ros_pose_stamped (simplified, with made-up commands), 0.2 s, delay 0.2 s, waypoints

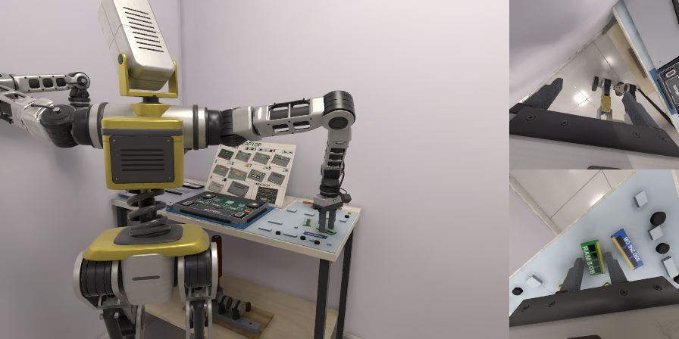R 104 -570 14, 0 0 -100, -46 89 0, 40. L 371 290 294, 0 0 -100, 0 -100 0, 110. Base. Camera -823 -120 427, 96 -19 -20, -19 -98 3
right_pose: {position: {x: 0.1035, y: -0.5704, z: 0.0135}, orientation: {x: 0.238, y: -0.971, z: 0.001, w: 0.000}}
right_gripper: {position: 0.0400}
left_pose: {position: {x: 0.3706, y: 0.2900, z: 0.2937}, orientation: {x: 1.000, y: 0.001, z: 0.000, w: 0.000}}
left_gripper: {position: 0.1100}
base: {forward: 0.0000, left: 0.0000, turn_left: 0.000}

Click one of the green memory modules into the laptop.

right_pose: {position: {x: 0.1035, y: -0.5704, z: 0.0135}, orientation: {x: 0.230, y: -0.973, z: 0.002, w: 0.001}}
right_gripper: {position: 0.0210}
left_pose: {position: {x: 0.3714, y: 0.2905, z: 0.2942}, orientation: {x: 1.000, y: 0.001, z: 0.000, w: 0.000}}
